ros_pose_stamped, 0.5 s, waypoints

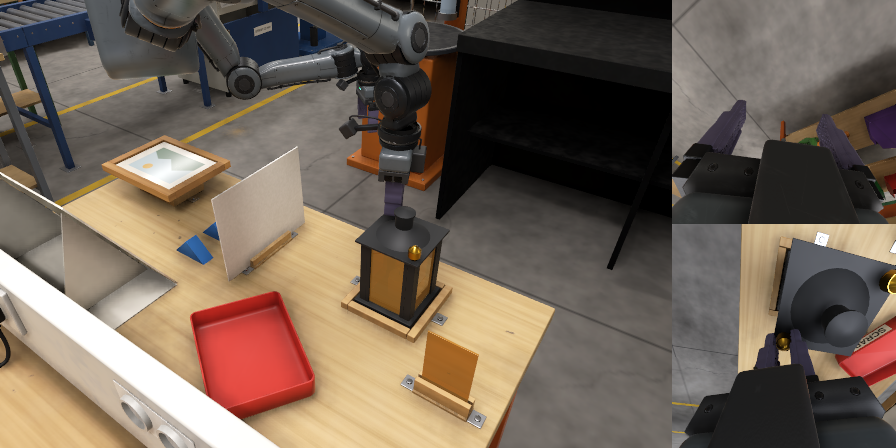R 388 -478 174, 0 0 -100, -45 -89 0, 19. L 556 213 3, 0 0 -100, 0 -100 0, 94. Base. Camera 106 -1183 684, 20 78 -59, 97 -25 -1
right_pose: {position: {x: 0.3880, y: -0.4781, z: 0.1738}, orientation: {x: -0.972, y: 0.233, z: 0.001, w: 0.002}}
right_gripper: {position: 0.0189}
left_pose: {position: {x: 0.5562, y: 0.2128, z: 0.0025}, orientation: {x: 1.000, y: 0.000, z: 0.000, w: 0.000}}
left_gripper: {position: 0.0940}
base: {forward: 0.0000, left: 0.0000, turn_left: 0.000}

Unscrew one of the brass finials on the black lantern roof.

right_pose: {position: {x: 0.3878, y: -0.4783, z: 0.1737}, orientation: {x: -1.000, y: -0.023, z: 0.001, w: 0.002}}
right_gripper: {position: 0.0000}
left_pose: {position: {x: 0.5561, y: 0.2130, z: 0.0022}, orientation: {x: 1.000, y: 0.000, z: 0.000, w: 0.000}}
base: {forward: -0.0001, left: 0.0000, turn_left: 0.000}
